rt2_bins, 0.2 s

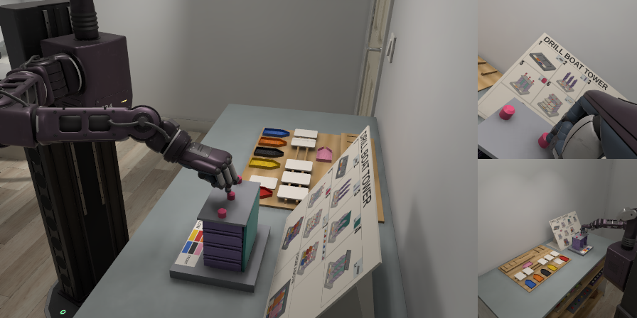R 611 -164 989, 29 20 -94, 89 30 34, 0, tips 18 37 68, 15 38 104, 5 37 62, -9 34 55, -18 33 50. Base. Camera 996 -731 1419, -47 74 -47, 84 54 1

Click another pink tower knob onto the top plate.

0 127 128 121 128 128 128 255 128 128 128 128 128 128 128 128 128 128 128 128 128 128 128 128 128 128
